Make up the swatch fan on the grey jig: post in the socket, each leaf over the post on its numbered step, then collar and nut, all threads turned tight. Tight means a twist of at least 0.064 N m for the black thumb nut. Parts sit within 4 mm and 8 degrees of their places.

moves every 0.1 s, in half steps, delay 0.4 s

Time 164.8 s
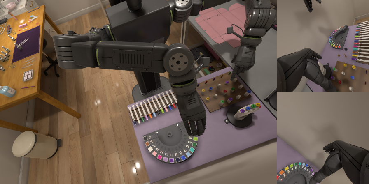C559 R519613288500600500530500405081t513490603i518589604m503590605r489590602l476588586e437565328 L569646343496600503538499592060t513511603i513412604m505464563r491466555l482468550e605611431

hold
hold
hold
hold
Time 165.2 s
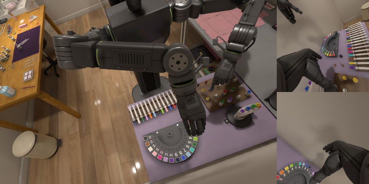C559 R519613288500600500530500405081t513490603i518589604m503590605r489590602l476588586e437565328 L557649338500600500553500585060t513511603i513412604m505464563r491466555l482468550e605612423

hold
L495496503
hold
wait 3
Rm500497500
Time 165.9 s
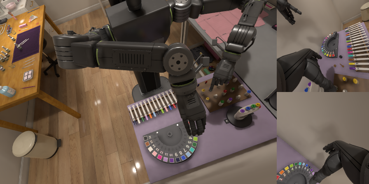C559 R519613288500600500530500405081t513490603i518589604m503590605r489590602l476588586e437565328 L557649338500600500553500585060t513511603i513412604m505464563r491466555l482468550e605612422

Ri498500500m500480498r500487501l500496502
Ri496500500m501457483r500463494l502476506
Ri496500500m502454463r502448471l505451493
Ri497500500m501472463r502460456l506451469
Rm501490478r502484464l504473462
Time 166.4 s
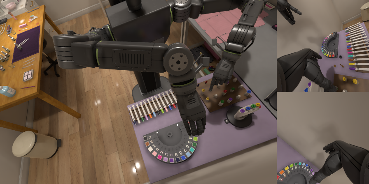C559 R519613288500600500530500405081t513490603i518589604m503587605r489589602l476588586e437565328 L557649338500600500553500585060t513511603i513412604m505464563r491466555l482468550e605612422

Rr501497484l501494472
Rm500499496l500500491
Rr500500496l500500496
R497500503502500499500r500500496
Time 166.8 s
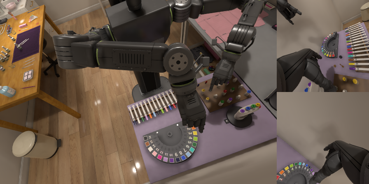C559 R519613288500600500530500405061t513490603i513589604m505538567r491534562l482532562e437565328 L557649338500600500553500585060t513511603i513412604m505464563r491466555l482468550e605612422

R503506513508500492500r500500498
R510514525521500483500r500500499e490512491
R520522542536502472500e483518485
R526522558552504460500e476524481
